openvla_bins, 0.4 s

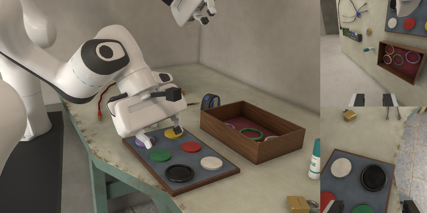R 9 67 753, 46 88 -12, -71 28 -65, 80. L 126 -243 864, 40 88 -27, -39 43 81, 24. Camera 1248, -1 -92 -39

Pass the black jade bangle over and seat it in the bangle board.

done
